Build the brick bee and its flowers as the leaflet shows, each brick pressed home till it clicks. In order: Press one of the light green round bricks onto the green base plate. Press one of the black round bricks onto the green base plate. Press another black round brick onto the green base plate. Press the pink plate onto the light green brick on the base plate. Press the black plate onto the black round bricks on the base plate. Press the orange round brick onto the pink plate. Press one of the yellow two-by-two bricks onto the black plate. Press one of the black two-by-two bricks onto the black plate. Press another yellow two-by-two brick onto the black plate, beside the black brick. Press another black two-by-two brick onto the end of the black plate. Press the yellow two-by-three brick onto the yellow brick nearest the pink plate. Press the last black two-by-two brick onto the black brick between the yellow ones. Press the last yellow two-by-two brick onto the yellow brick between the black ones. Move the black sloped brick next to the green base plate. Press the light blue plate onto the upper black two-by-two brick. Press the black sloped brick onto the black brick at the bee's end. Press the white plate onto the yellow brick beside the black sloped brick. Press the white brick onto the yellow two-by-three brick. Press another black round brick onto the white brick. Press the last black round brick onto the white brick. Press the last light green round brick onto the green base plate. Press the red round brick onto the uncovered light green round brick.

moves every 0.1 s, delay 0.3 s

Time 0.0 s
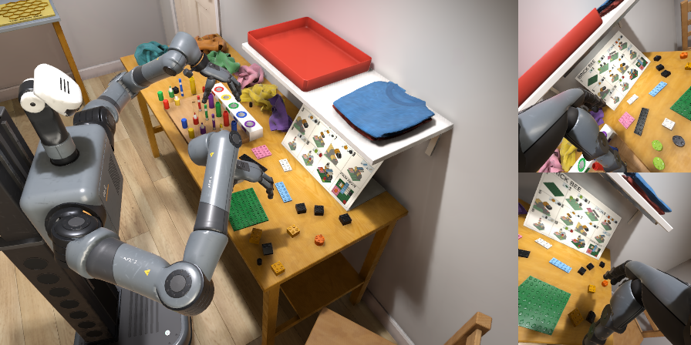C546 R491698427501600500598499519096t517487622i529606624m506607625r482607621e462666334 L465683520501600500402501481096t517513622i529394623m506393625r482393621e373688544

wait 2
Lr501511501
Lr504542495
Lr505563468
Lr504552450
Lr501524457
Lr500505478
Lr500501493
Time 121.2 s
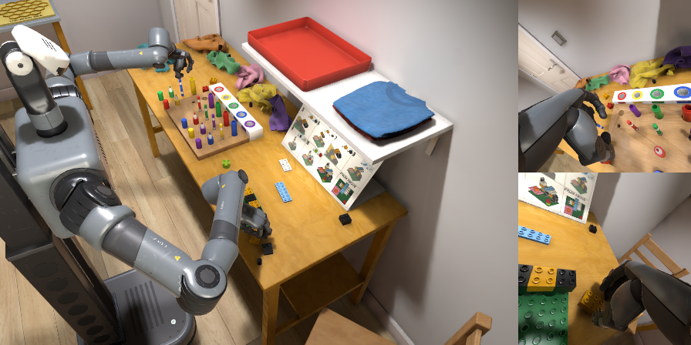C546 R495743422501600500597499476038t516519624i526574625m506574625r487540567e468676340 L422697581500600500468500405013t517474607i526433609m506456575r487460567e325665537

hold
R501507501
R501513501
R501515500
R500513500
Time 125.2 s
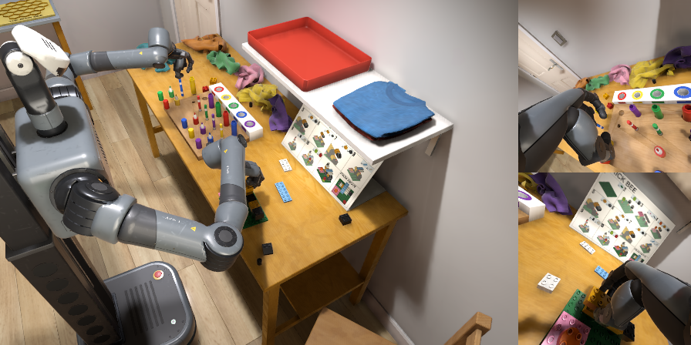C546 R489734464500600500593500537026t516525623i525567625m506568624r486543556e475677365 L422696581500600500468500405013t517474607i526433609m506456575r487460567e325665537

R500505501
R500506500
R500506500
R500504500
hold
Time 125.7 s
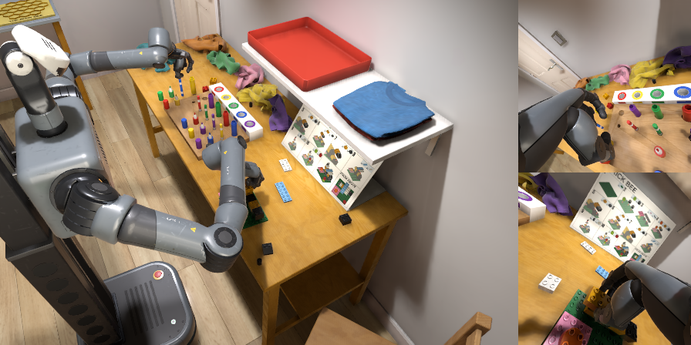C546 R489735465500600501593500538026t516525623i525567625m506568624r486543556e475678365 L422697581500600500468500405013t517474607i526433609m506456575r487460567e325665537

R500501500
R500501500
hold
hold
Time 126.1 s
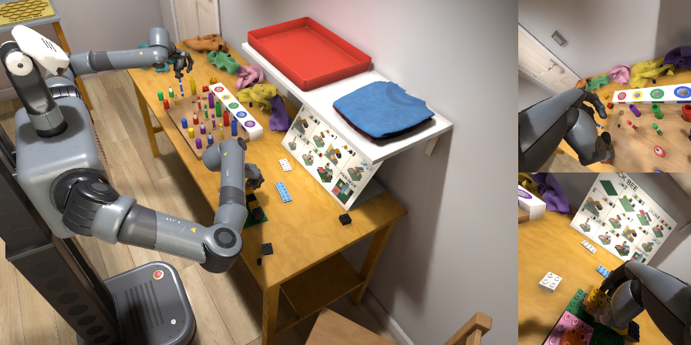C546 R489737465500600501593500537026t516525623i525567625m506568624r486543556e475679365 L422697581500600500468500405013t517474607i526433609m506456575r487460567e325665537

R500502500
R500503499
R500508499
R500513499
R500513499500500500500
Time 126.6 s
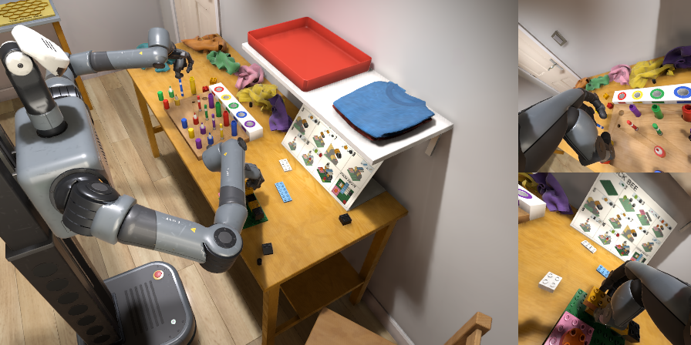C546 R489737465500600501593500537026t516525623i525567625m506568624r486543556e475679365 L422696581500600500468500405013t517474607i526433609m506456575r487460567e325665537

R500510499
R500505499t503521494m500492498
R500501499t503522494i499489497e498504499
R500500499e498503499
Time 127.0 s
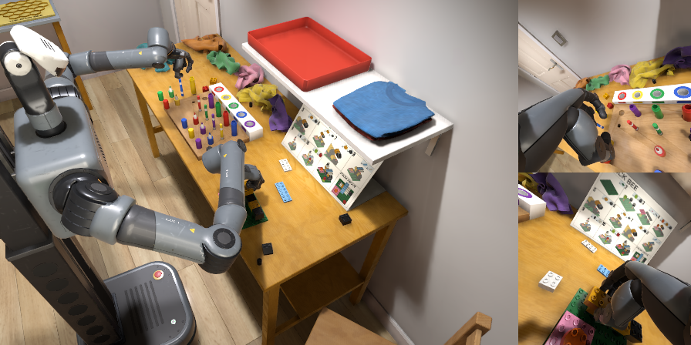C546 R489738465501600502593499537026t516525623i525567625m506567623r486543556e475679365 L422696581500600500468500405013t517474607i526433609m506456575r487460567e325665537

hold
Rt503521494m500492498
hold
Rt502516496i499492498m500494498
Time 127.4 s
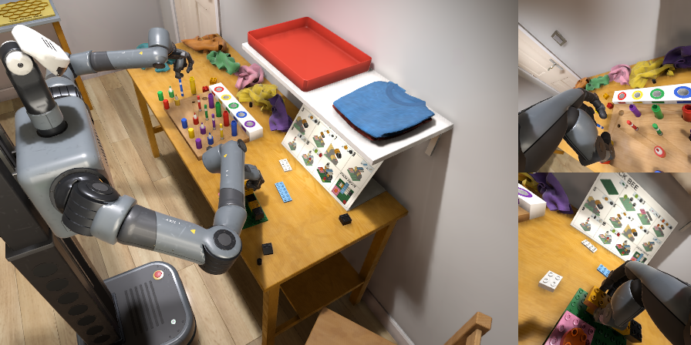C546 R489738465500600501593499538026t516525623i525567625m506568624r486543556e474680365 L422697581500600500468500405013t517474607i526433609m506456575r487460567e325664537

Rt501505499i500497499m500498499
Rt500499500i500501500m500501500
Rt500499500i500501500m500501500
Rt500498500i500502500m500502500
Rt500498500i500502500m500502500
Rt500495500i501507500m500506500r500499502
R500499501t500494500i501507500m500507500r500499505
Rr500497506
Rt501498500r500498506
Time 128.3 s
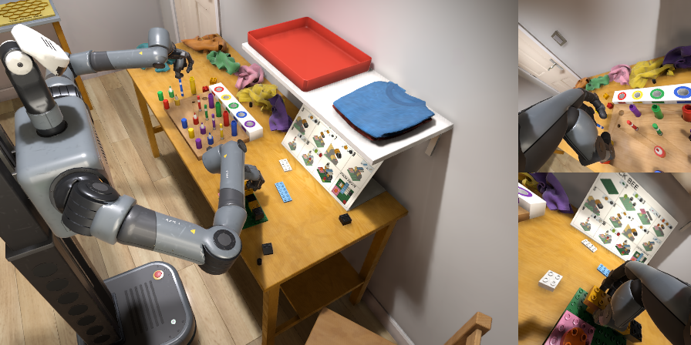C546 R489738464500600501593500537032t516521624i526570625m506571624r486543556e474680365 L422697581500600500468500405013t517474607i526433609m506456575r487460567e325664537

Rm500501501r500499505
Rr500500504
hold
hold
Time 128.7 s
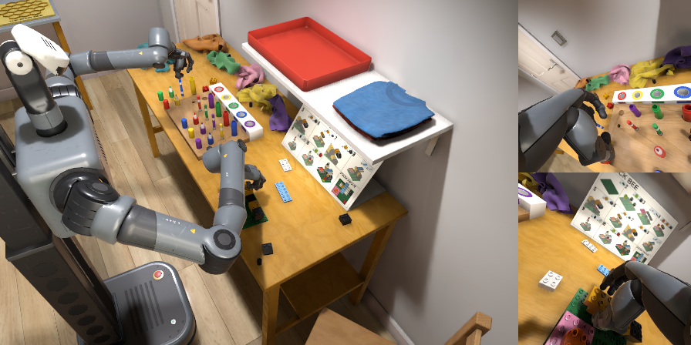C546 R489738465500600501593500537044t516516624i526577625m506577624r487540562e474680365 L422697581500600500468500405013t517474607i526433609m506456575r487460567e325664537

R500499499
R500495499
R500490500
R500485500
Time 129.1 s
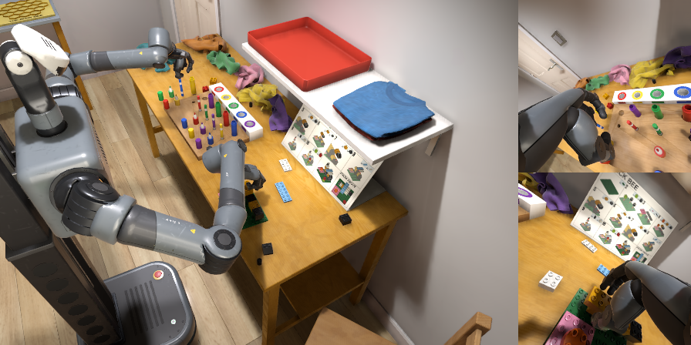C546 R489738465500600501593500538044t517516624i526577625m506577625r487540566e474680365 L422697581500600500468500405013t517474607i526433609m506456575r487460567e325664537

R502482499
R510481494500499500500
R520483488500498500500
R530485483499497500500
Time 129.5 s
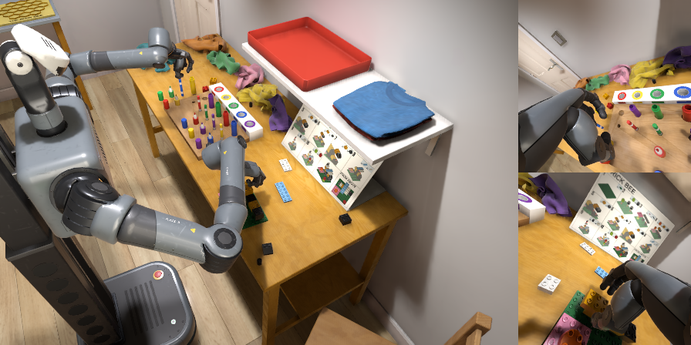C546 R489733465500600501593499537044t517516624i526577625m506577625r487540566e475678365 L422697581500600500468500405013t517474607i526433609m506456575r487460567e325664537

R535487480499496500500
R531490482500497500500
R522494487500498500500
R512497493
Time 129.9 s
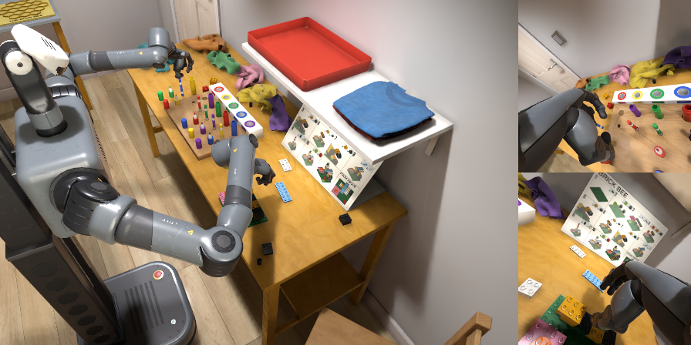C546 R501725458500600500591500542044t517516624i526577625m506577625r487540566e476671357 L422696581500600500468500405013t517474607i526433609m506456575r487460567e325664537

hold
hold
hold
B504500500
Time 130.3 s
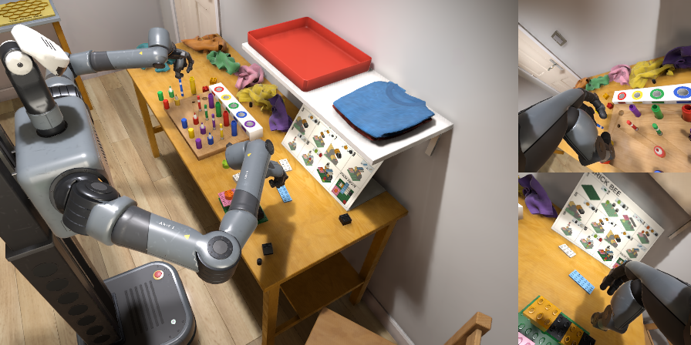C546 R507723454500600500590500543044t517516624i526577625m506577625r487540566e475669354 L422696581500600500468500405013t517474607i526433609m506456575r487460567e325664537

B517500500
B533500499
B544500499
B548500499
B544500500
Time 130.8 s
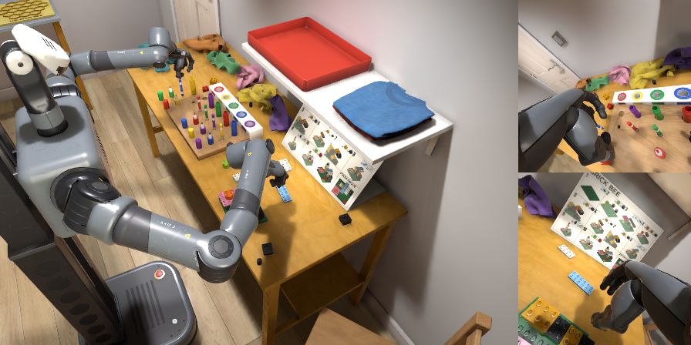C546 R510722456501600501590499543044t517516624i526577625m506577625r487540566e482669357 L425696582501600500468501405013t517474607i526433609m506456575r487460567e332664540

B533500500
B516500500
hold
hold
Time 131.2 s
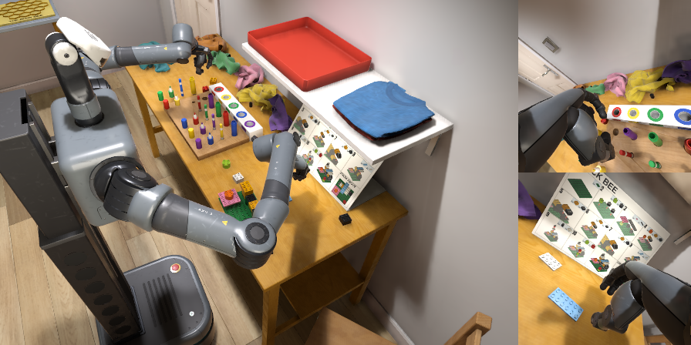C546 R528724464500600500590500543044t517516624i526577625m506577625r487540566e495669363 L443697591500600500468500405013t517474607i526433609m506456575r487460567e346664547

hold
hold
hold
R501500500
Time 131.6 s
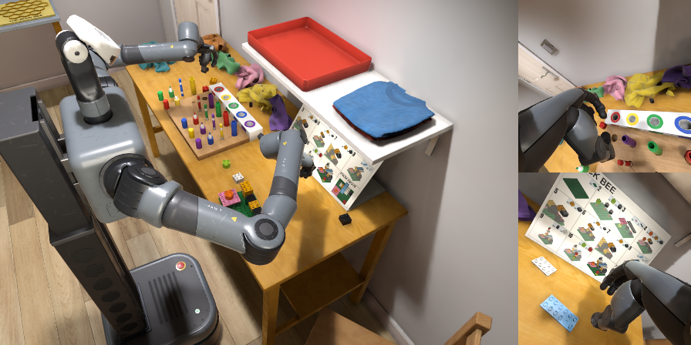C546 R530723465500600500590500543044t517516624i526577625m506577625r487540566e499669365 L446696592500600500468500405013t517474607i526433609m506456575r487460567e349664549

hold
hold
hold
R504500491
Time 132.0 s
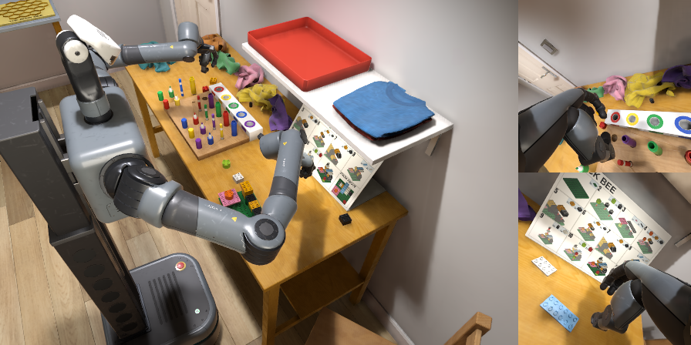C546 R531724465500600500590500543044t517516624i526577625m506577625r487540566e499669365 L446697592500600500468500405013t517474607i526433609m506456575r487460567e349664549

R508500480500501500500
R514505471500502500500
R521512467500502500500
R527518468500503500500
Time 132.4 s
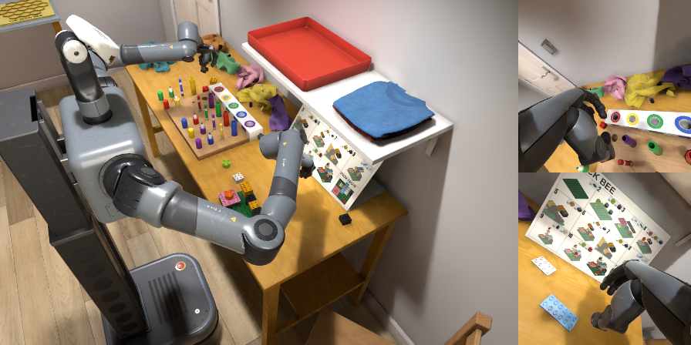C546 R532723463500600500590500543044t517516624i526577625m506577625r487540566e498668361 L446697592500600500468500405013t517474607i526433609m506456575r487460567e349664549

R532520472500503500500
R535522476500503500500
R537522480500503499500
R539521484500503499500
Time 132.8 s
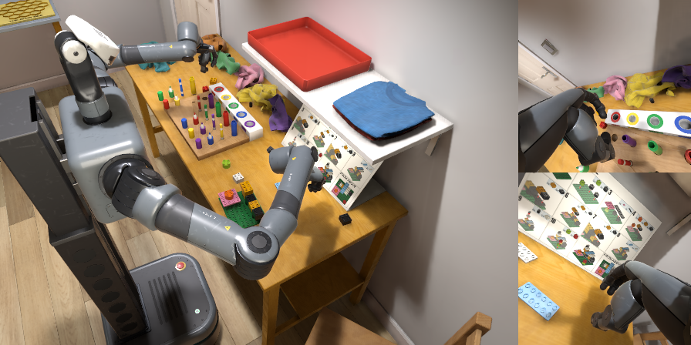C546 R541729450500600500592500539044t517516624i526577625m506577625r487540566e495667353 L446696592500600500468500405013t517474607i526433609m506456575r487460567e349664549

R541520489500503499500
R540517494500503499500
R535513499500502499500
R527508502500502499500
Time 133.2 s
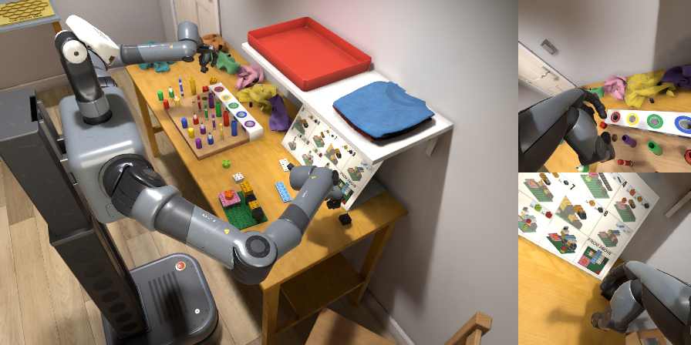C546 R558738441500600500593500535044t517516624i526577625m506577625r487540566e495671356 L446696592500600500468500405013t517474607i526433609m506456575r487460567e349664549

R518505503
R510501503
R503500502
hold
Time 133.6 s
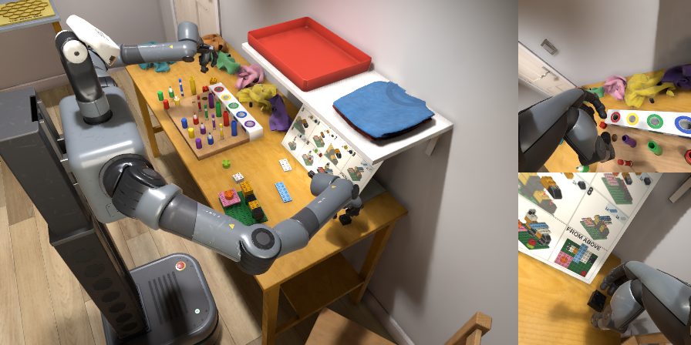C546 R571743440500600500595500533044t517516624i526577625m506577625r487540566e497673362 L446697592500600500468500405013t517474607i526433609m506456575r487460567e349664549

R500500500
hold
hold
hold
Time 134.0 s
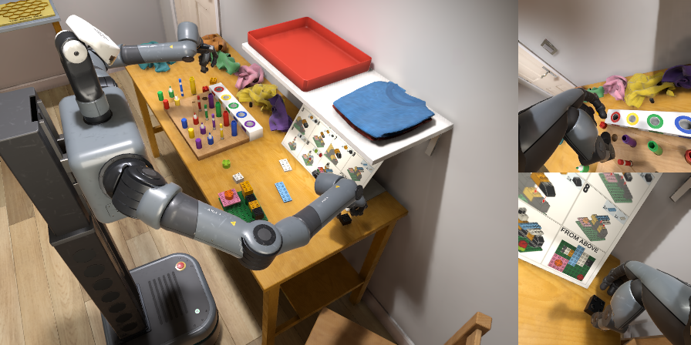C546 R573744441501600500595499532044t517516624i526577625m506577625r487540566e497674364 L446697592500600500468500405013t517474607i526433609m506456575r487460567e349664549

R499506499
R499512499
R499515499
R500513500500499500500
R500508500
hold
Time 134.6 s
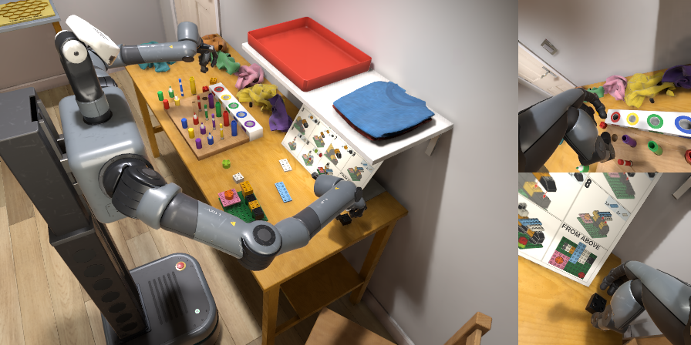C546 R573746441501600500595499532044t517516624i526577625m506577625r487540566e497675365 L446696592500600500468500405013t517474607i526433609m506456575r487460567e349664549

hold
hold
R500500500
hold
hold
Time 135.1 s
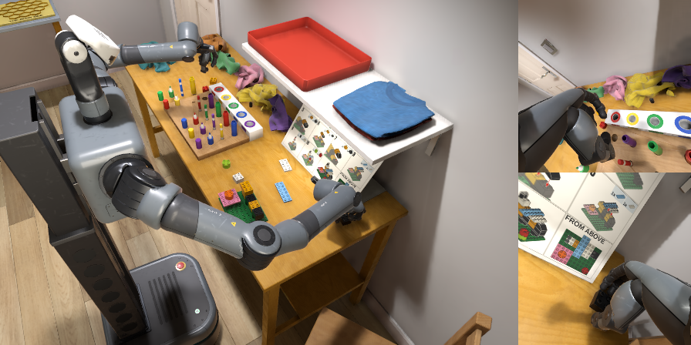C546 R573750441501600500594499533044t517516624i526577625m506577625r487540566e497676365 L446697592500600500468500405013t517474607i526433609m506456575r487460567e349664549

hold
R500500500500501500500t500506500i499494500m500494500
R500501500t500511500i499489500m500488500
R500500500t500504500i500498500m500498500
R499499500t501514498i500494499m500494498r500500498
Rt500504499m500496499r500501500
Rt501514496i499490498m500490497r500500498
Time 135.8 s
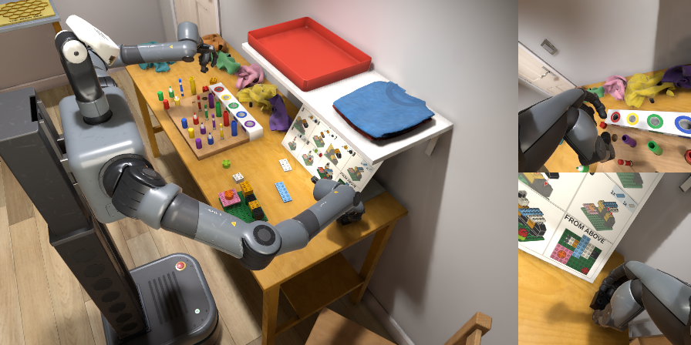C546 R573750441501600500595499532030t517523624i526570625m506570625r487540566e497676366 L446697592500600500468500405013t517474607i526433609m506456575r487460567e349664549

R500500500t502524492i499485496m500486495r500500497
R499499500t503528490i499485496m500486495r500500497
R494493501i499485496m500486495r500500497
R486486502r500500497
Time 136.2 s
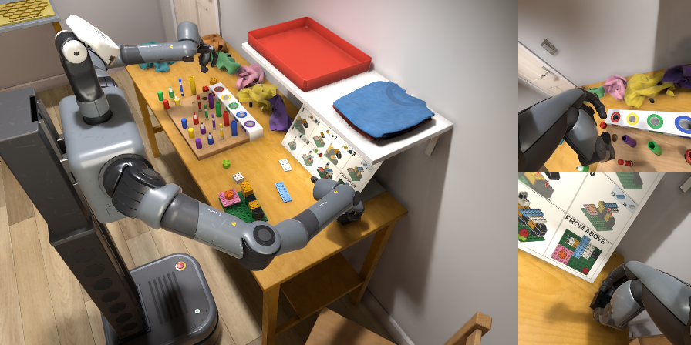C546 R573750441501600500595499532027t517525623i525568624m506568624r487540565e497676366 L446696592500600500468500405013t517474607i526433609m506456575r487460567e349664549

R472483505t503526491
R460484507500499500500t502524492i499486496m500487495r500500497e494495480
R453487508t502522494i499487497m500488496
R451488508500499501500t502520494i499488497m500489496r500501498
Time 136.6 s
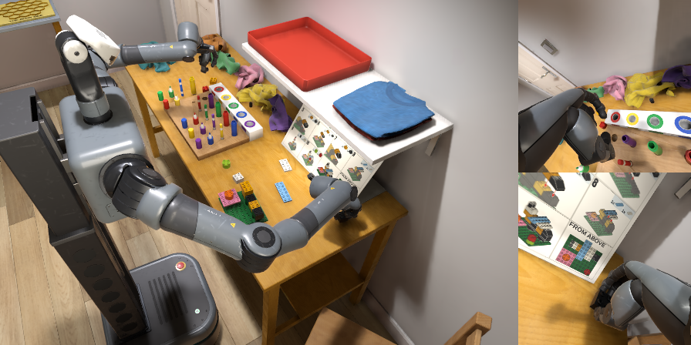C546 R567745442501600500595499532026t517526623i525568625m506568624r487540560e496674361 L446697592500600500468500405013t517474607i526433609m506456575r487460567e349664549

R450488508t502519495i499489497m500489497
R449489508500499501500t502518495i499490497m500490497r500501499
R449489509499498501500t502517495i499491497m500491497r500501499
R449489509t502516496i499492498m500492497r500501499
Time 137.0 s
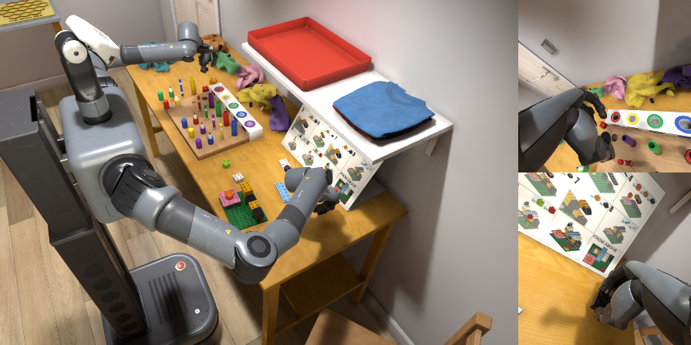C546 R546740446502600500594498534026t517525623i525568625m506568624r487541558e494672354 L446697592500600500468500405013t517474607i526433609m506456575r487460567e349664549

R450489508500499501500r500501499
R449490508500499501500t502520495i499490498m500490497
R450491508500498501500t502521494
R450491509
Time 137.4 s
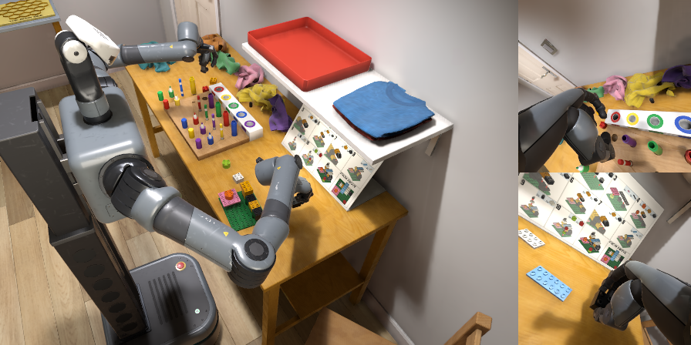C546 R527735449502600500594499535026t517525623i525568624m506568625r487542557e493670352 L446696592500600500468500405013t517474607i526433609m506456575r487460567e349664549

R453492508t502519495m500490496
R458493507499499501500
R468495506t502517495i499491497m500491496
R478497504t502517496m500492497
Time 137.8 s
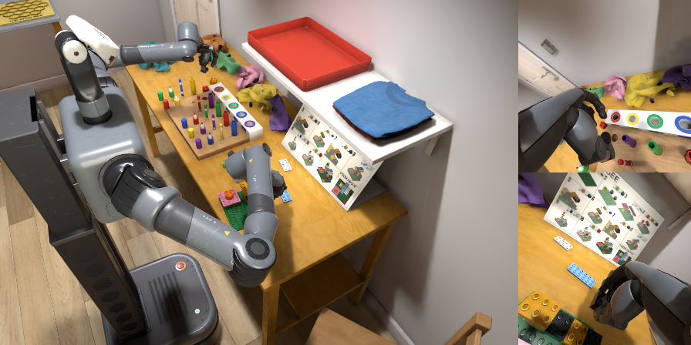C546 R505731453501600501593499537026t517525623i525568625m506568625r486543556e494672354 L446696592500600500468500405013t517474607i526433609m506456575r487460567e349664549

R489499502
R496500500t502520495i499490498m500491497
R499500500t502521494m500490497
Rt502522494
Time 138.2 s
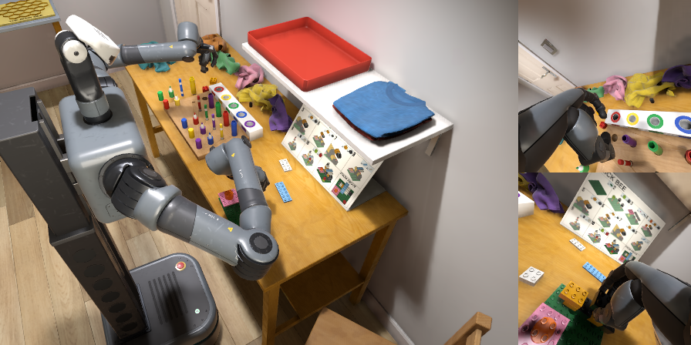C546 R493729455500600500593500538026t517525623i525567624m506568624r486543556e495674359 L446697592500600500468500405013t517474607i526433609m506456575r487460567e349664549

Rt502521494i499489497
Rt502519495i499490497m500491497
hold
Rt502517496i499491498
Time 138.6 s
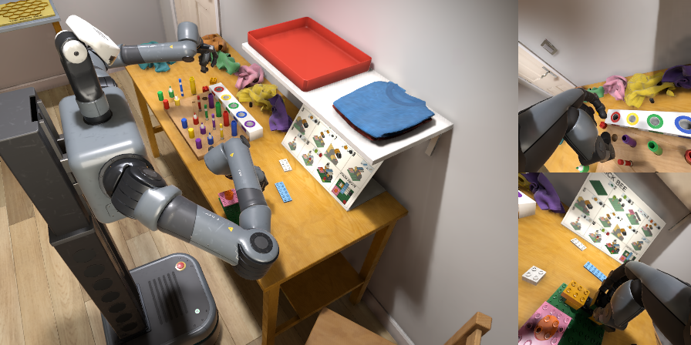C546 R492729455500600500593500538026t517525623i525568625m506568625r486543556e495675359 L446697592500600500468500405013t517474607i526433609m506456575r487460567e349664549

R500501500
R500504503501499499500m500492497
R499507505502499499500
R499510504502500499500t501516496i499492498
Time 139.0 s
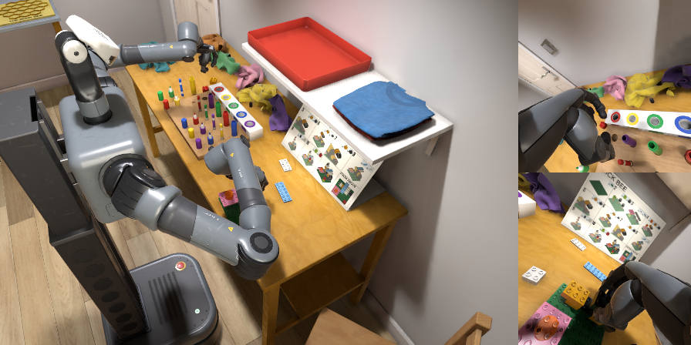C546 R492729455500600500593500538026t517525623i525568625m506568625r486543556e495675359 L446697592500600500468500405013t517474607i526433609m506456575r487460567e349664549

R499512502e496511500
R499512501e497509498
R500511500
R500507500
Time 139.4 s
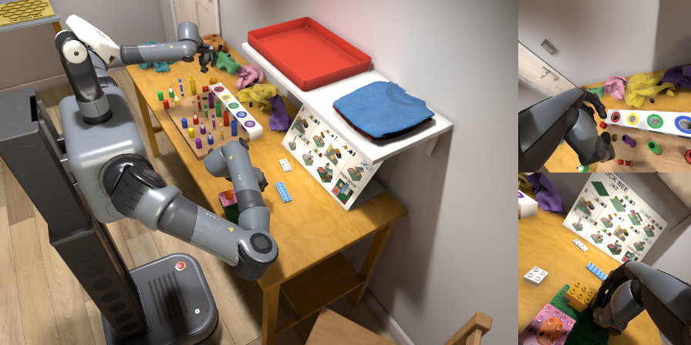C546 R492734457502600502592498538026t517525623i525568625m506568625r486543556e494678360 L446697592500600500468500405013t517474607i526433609m506456575r487460567e349664549

hold
hold
R500500500
hold
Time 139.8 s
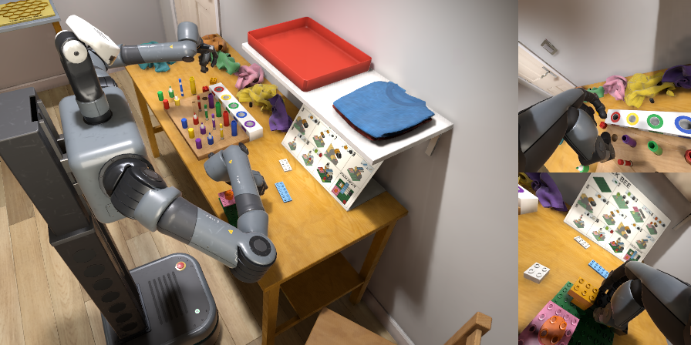C546 R492737457502600502592498538026t517525623i525568625m506568625r486543556e494679360 L446697592500600500468500405013t517474607i526433609m506456575r487460567e349664549

hold
R500501499
R500501498501499501500
R501501499
R502501500500500500500
R501500502
R500500503
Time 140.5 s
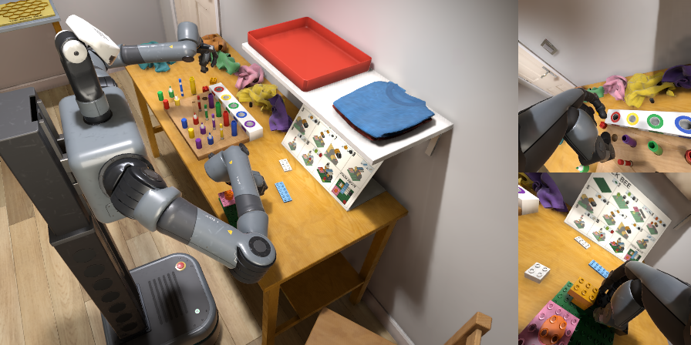C546 R492737457501600503592498539026t517525623i525568625m506568625r486543556e494679359 L446697592500600500468500405013t517474607i526433609m506456575r487460567e349664549

R498501501
R497501499
R498501499
R501503499
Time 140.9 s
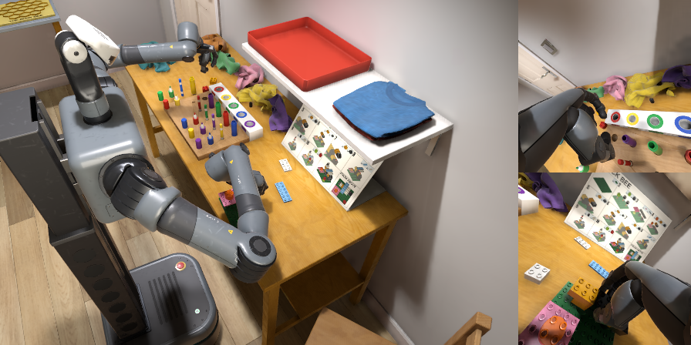C546 R492737457501600503592498539026t516525623i525568625m506568625r486543556e494679360 L446697592500600500468500405013t517474607i526433609m506456575r487460567e349664549

R501509499
R501514499
R501513499t503518495i499491497
R501507499
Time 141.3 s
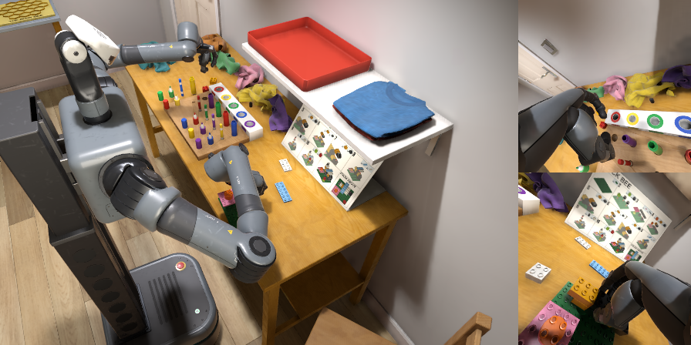C546 R492738457502600503592497539026t516525623i525567625m506568624r486543556e494679359 L446696592500600500468500405013t517474607i526433609m506456575r487460567e349664549

R501501499t503520495m500492498
R501496499t503524493i499489497m500490497
R500495499t503525492i499488497m500489496
hold
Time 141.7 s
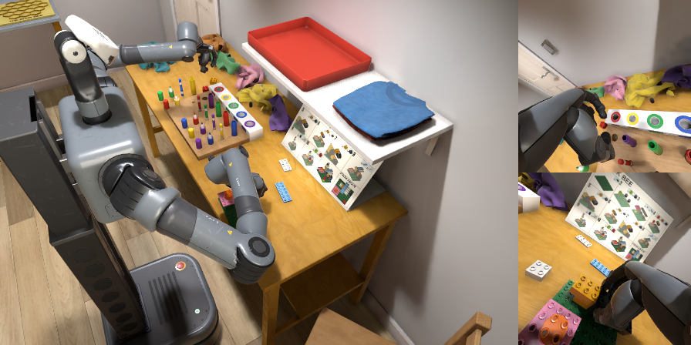C546 R492739457501600503592498539026t517525623i525567624m506567624r486543556e493680360 L446697592500600500468500405013t517474607i526433609m506456575r487460567e349664549

Rt503524493
Rt503522494i499488497m500490497
Rt503521494i499489497
Rt503519495i499490497m500491497
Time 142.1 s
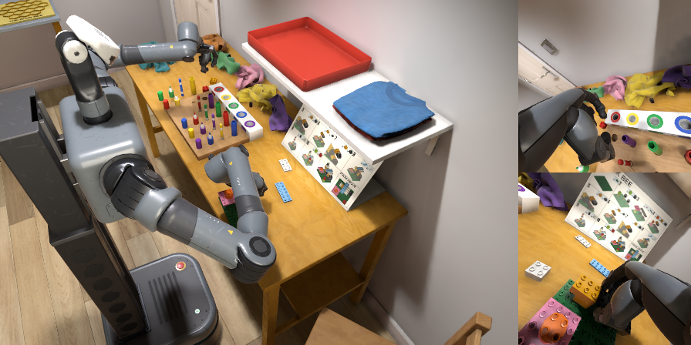C546 R492738457501600503592498539026t517525623i525568625m506567624r486543556e494679359 L446696592500600500468500405013t517474607i526433609m506456575r487460567e349664549

R501499501t502518495i499491497m500492497
Rt502517496i499491498
Rt502516496m500493498
Rt502518496
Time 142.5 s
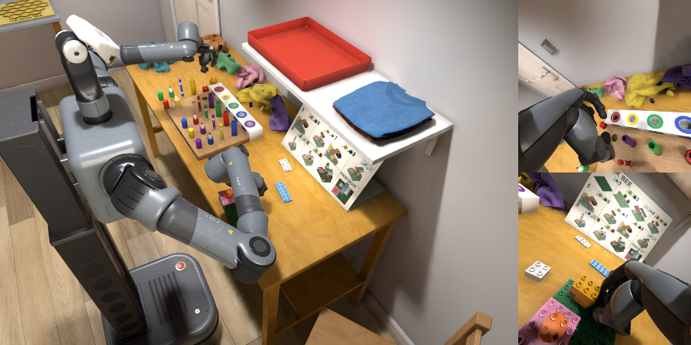C546 R492738457501600503592498539026t517525623i525568624m506567624r486543556e494679359 L446696592500600500468500405013t517474607i526433609m506456575r487460567e349664549

hold
hold
Rt501509498i500495499m500496499
Rt500499500i500499500m500499500
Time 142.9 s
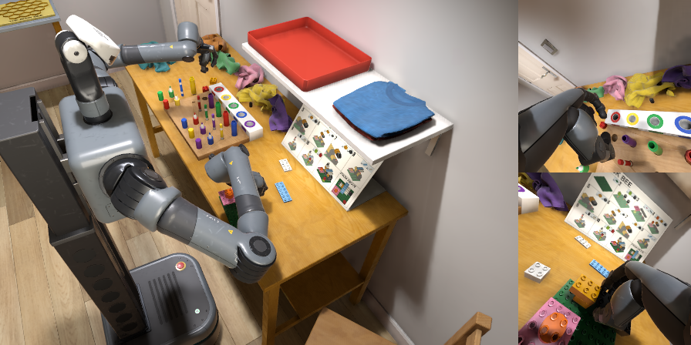C546 R492738457501600503592498539026t517525624i525568625m506568625r486543556e494679360 L446697592500600500468500405013t517474607i526433609m506456575r487460567e349664549

Ri500501500m500501500
Rt500499500i500502500m500502500
Rt500499500i500503500m500503500
Rt500498500i500503500m500503500
Rt500493500i501507500m500507500r500499504
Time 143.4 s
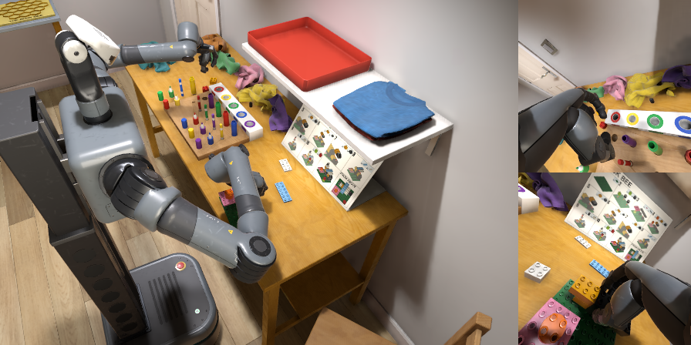C546 R492738457501600503592498539030t517522624i526569625m506569625r486543556e494679360 L446697592500600500468500405013t517474607i526433609m506456575r487460567e349664549

Rt500494500r500498506
Rt500496500r500498507
Rr500499505
Rr500500504
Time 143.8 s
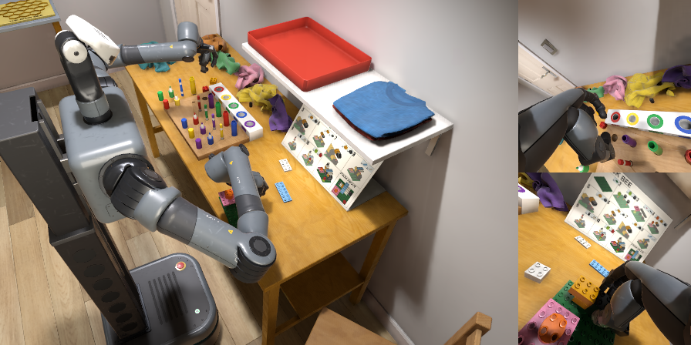C546 R492738457501600503592498539042t517517624i526576625m506575625r487541560e494679360 L446697592500600500468500405013t517474607i526433609m506456575r487460567e349664549

Rr500500503
hold
hold
hold
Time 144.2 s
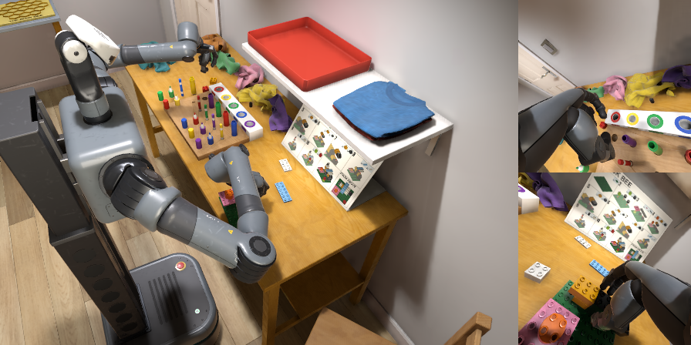C546 R492738457501600503592498539044t517516624i526577625m506577625r487540565e494679360 L446697592500600500468500405013t517474607i526433609m506456575r487460567e349664549

hold
R500497500
R500492500
R500487500
R500483500
R498476499
R494467497
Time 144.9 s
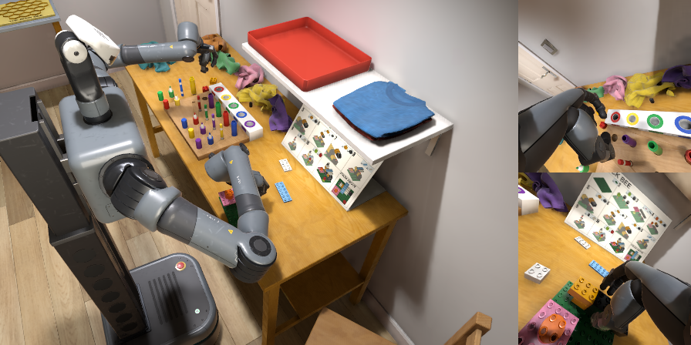C546 R492736457501600503592498539044t517516624i526577625m506577625r487540567e494678360 L446697592500600500468500405013t517474607i526433609m506456575r487460567e349664549

R491458496499501501500e505488502
R488452495499502501500
R486449494
R486449492500501500500
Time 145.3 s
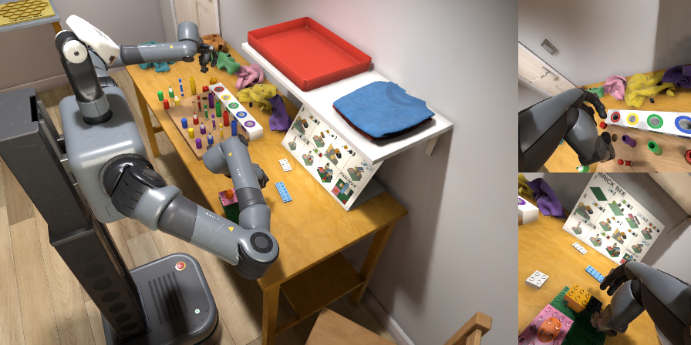C546 R491726457501600503592498539044t517516624i526577625m506577625r487540567e496674360 L446697592500600500468500405013t517474607i526433609m506456575r487460567e349664549

R487448491499502500500e509474507
R489447490e507471510
R491448490
R495451488500501500500
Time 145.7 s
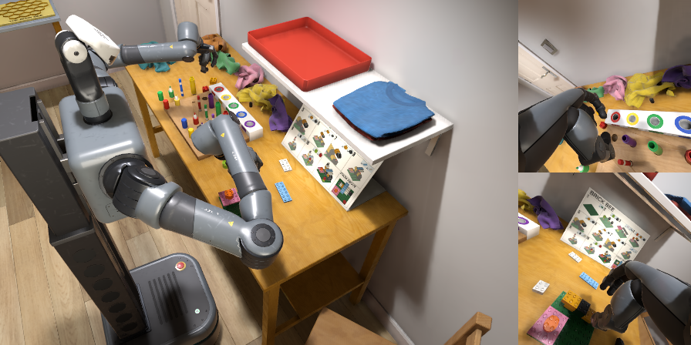C546 R485702454501600503593498536044t517516624i526577625m506577625r487540567e499664362 L446697592500600500468500405013t517474607i526433609m506456575r487460567e349664549

R502458486500501499500
R508467484500500498500
R515477483501499498500
R523486481501498497500e483498463
